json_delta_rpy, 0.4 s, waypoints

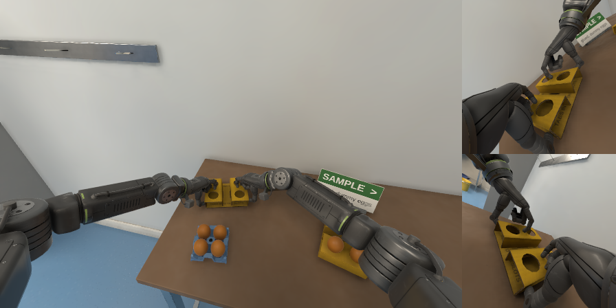R 649 13 29, 4 30 -95, 67 70 25, 38, tips 13 4 96, 13 74 97, 5 37 63, -8 33 55, -18 33 51. L 626 136 26, 17 -30 -94, -83 47 -30, 38, tips 13 -5 96, 13 -74 97, 5 -37 62, -8 -34 55, -18 -33 50. Base. Camera 136 9 570, 81 8 -58, 10 -100 0

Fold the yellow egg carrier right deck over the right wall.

{"right": {"position": {"x": 14.5, "y": -13.9, "z": 18.7}, "rotation": {"roll": -0.3, "pitch": 6.9, "yaw": -13.9}, "thumb": {"thumb_x": 0.0, "thumb_y": 0.0, "thumb_z": -1.0}, "index": {"index_x": 0.3, "index_y": 0.8, "index_z": -0.1}, "middle": {"middle_x": 0.2, "middle_y": 0.0, "middle_z": 0.3}, "ring": {"ring_x": 0.0, "ring_y": -0.1, "ring_z": -0.1}, "little": {"little_x": 0.5, "little_y": 0.1, "little_z": 0.4}}, "left": {"position": {"x": 9.2, "y": 14.9, "z": 17.8}, "rotation": {"roll": -0.6, "pitch": 7.6, "yaw": 11.7}, "grip": 0.41, "thumb": {"thumb_x": 1.2, "thumb_y": -1.8, "thumb_z": 0.0}, "index": {"index_x": 0.5, "index_y": 5.9, "index_z": 1.3}, "middle": {"middle_x": 0.0, "middle_y": 0.0, "middle_z": 0.1}, "ring": {"ring_x": -0.1, "ring_y": 0.7, "ring_z": 0.1}, "little": {"little_x": 0.2, "little_y": 0.0, "little_z": 0.0}}}
